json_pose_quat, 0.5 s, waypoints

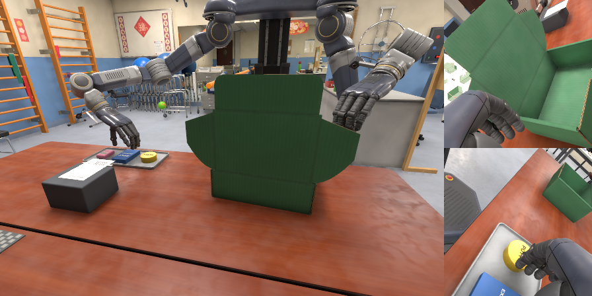R 382 -501 777, -1 1 -100, 1 100 1, 78, tips 15 0 125, 21 94 126, 4 94 125, -12 95 122, -27 94 107. L 439 205 892, 12 -13 -98, -64 75 -18, 42, tips 15 -18 125, 21 -75 125, 3 -75 125, -13 -76 122, -28 -78 110. Base. Camera 1011 24 1052, -90 -22 -38, -24 97 -2
{"right": {"position": [0.382, -0.501, 0.777], "rotation": [0.004, -0.005, -1.000, -0.003], "gripper": 0.078, "thumb": [0.015, 0.000, 0.125], "index": [0.021, 0.094, 0.126], "middle": [0.004, 0.094, 0.125], "ring": [-0.012, 0.095, 0.122], "little": [-0.027, 0.094, 0.107]}, "left": {"position": [0.439, 0.205, 0.892], "rotation": [0.032, -0.345, 0.934, -0.084], "gripper": 0.042, "thumb": [0.015, -0.018, 0.125], "index": [0.021, -0.075, 0.125], "middle": [0.003, -0.075, 0.125], "ring": [-0.013, -0.076, 0.122], "little": [-0.028, -0.078, 0.110]}, "base": [0.000, 0.000, 0.000]}

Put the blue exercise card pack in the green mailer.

{"right": {"position": [0.382, -0.503, 0.772], "rotation": [0.003, -0.004, -1.000, -0.001], "gripper": 0.079, "little": [-0.028, 0.095, 0.107]}, "left": {"position": [0.439, 0.206, 0.892], "thumb": [0.015, -0.017, 0.124], "index": [0.020, -0.075, 0.125], "middle": [0.004, -0.075, 0.125], "ring": [-0.013, -0.076, 0.121]}}
